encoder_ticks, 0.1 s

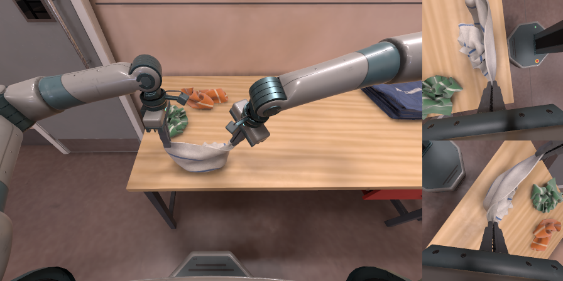R joints 104 33 -112 129 71 -64 -19, 527 -86 959, 28 16 -95, 82 47 32, 3. L joints 81 38 -80 118 88 -97 -11, 515 156 963, -4 0 -100, -100 0 4, 3. Torso joints 718. Base. Head 0 50. Camera 133 0 1438, 64 0 -77, 0 -100 0
3234,2424,770,3517,2859,1316,1835,3,2972,2481,1137,3387,3050,940,1921,3,718,0,0,2048,2047,2618

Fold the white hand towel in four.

3280,2424,787,3525,2903,1275,1928,6,3009,2484,1153,3419,3038,929,1945,2,718,0,0,2048,2047,2618
